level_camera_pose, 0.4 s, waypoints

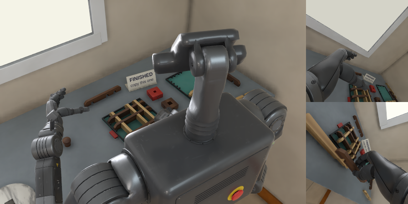R 81 944 833, 36 88 31, -65 -1 76, 7, tips 15 38 125, 22 61 125, 3 60 125, -10 40 66, -21 39 60. L -258 776 812, 59 22 78, 77 13 -62, 96, tips 15 12 123, 21 -106 124, 4 -106 125, -13 -107 122, -28 -104 102. Base. Camera 1057, 1 69 72, 100 -2 0
R520736458536588531435499576007t500500500i500500500m500500500r500500500l500500500 L435694453559522578577513438096t500500500i500500500m500500500r500500500l500500500 B500500500

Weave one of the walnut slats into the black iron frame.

R520737461536588530435501576000t500514495i500495498m501494497 L435695456559522577577512437096 B563487542
